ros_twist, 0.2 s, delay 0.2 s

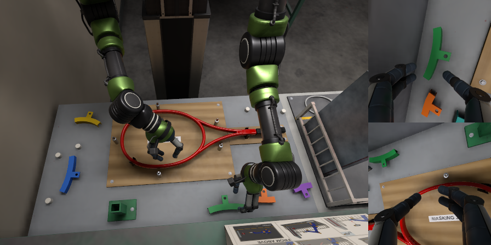R 391 -59 129, 32 15 -93, -10 -98 -19, 31, tips 0 -25 145, 12 24 147, -12 24 147. L 544 180 69, 39 -18 -90, -92 -12 -38, 49, tips 0 34 146, 12 -33 147, -12 -33 147. Base. Camera 629 -35 825, -46 5 -89, 7 100 2

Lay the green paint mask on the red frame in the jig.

right_twist: {linear: {x: 0.003, y: -0.010, z: 0.006}, angular: {x: -0.03, y: -0.03, z: -0.02}}
right_gripper: {position: 0.032}
right_thumb: {thumb_x: 0.000, thumb_y: 0.000, thumb_z: 0.000}
right_index: {index_x: 0.000, index_y: 0.000, index_z: 0.000}
right_middle: {middle_x: 0.000, middle_y: 0.000, middle_z: 0.000}
left_twist: {linear: {x: 0.006, y: -0.002, z: -0.007}, angular: {x: -0.01, y: 0.03, z: -0.05}}
left_gripper: {position: 0.050}
left_thumb: {thumb_x: 0.000, thumb_y: 0.000, thumb_z: 0.000}
left_index: {index_x: 0.000, index_y: 0.000, index_z: 0.000}
left_middle: {middle_x: 0.000, middle_y: 0.000, middle_z: 0.000}
cmd_vel: {linear: {x: 0.000, y: 0.000}, angular: {z: 0.00}}
